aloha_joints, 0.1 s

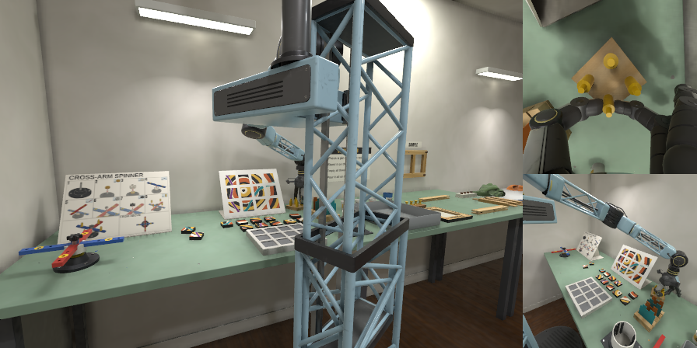R joints 20 105 -72 67 98 67 -45, 533 -627 31, 0 -1 -100, 70 -71 0, 11, tips 0 -21 157, 30 112 167, 0 14 159, -30 114 166. Torso joints 858. Base. Camera -340 553 392, 72 -68 -12, -69 -73 0
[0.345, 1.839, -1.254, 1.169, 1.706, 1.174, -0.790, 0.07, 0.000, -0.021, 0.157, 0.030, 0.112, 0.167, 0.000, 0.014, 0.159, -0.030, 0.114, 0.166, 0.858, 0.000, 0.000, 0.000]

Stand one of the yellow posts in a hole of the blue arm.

[0.344, 1.837, -1.254, 1.171, 1.706, 1.175, -0.791, 0.00, 0.000, -0.007, 0.150, 0.030, 0.105, 0.171, 0.000, -0.008, 0.146, -0.030, 0.106, 0.171, 0.858, 0.000, 0.000, 0.000]
